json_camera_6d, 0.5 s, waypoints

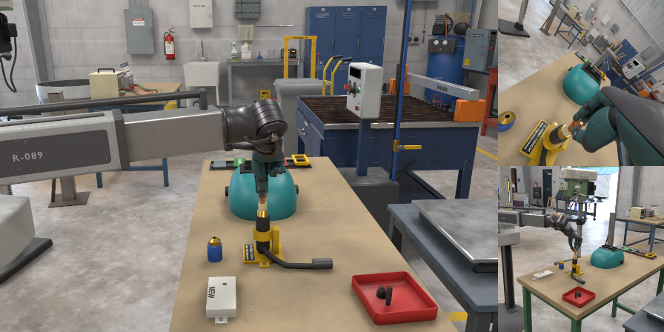R 31 58 1066, 4 94 35, 0 -35 94, 8, tips 15 36 121, 24 58 122, 6 60 123, -8 29 65, -17 31 57. Camera 553, -1 -95 -30
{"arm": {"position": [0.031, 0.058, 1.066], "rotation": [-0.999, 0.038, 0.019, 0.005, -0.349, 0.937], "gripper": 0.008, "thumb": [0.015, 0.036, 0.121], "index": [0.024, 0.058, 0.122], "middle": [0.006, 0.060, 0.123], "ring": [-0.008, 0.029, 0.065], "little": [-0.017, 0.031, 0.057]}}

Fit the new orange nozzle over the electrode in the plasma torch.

{"arm": {"position": [0.031, 0.074, 1.071], "rotation": [-0.999, 0.034, 0.018, 0.005, -0.345, 0.939], "gripper": 0.000, "thumb": [0.017, 0.057, 0.112], "index": [0.021, 0.048, 0.119], "middle": [0.006, 0.047, 0.117], "ring": [-0.009, 0.030, 0.063], "little": [-0.016, 0.031, 0.058]}}
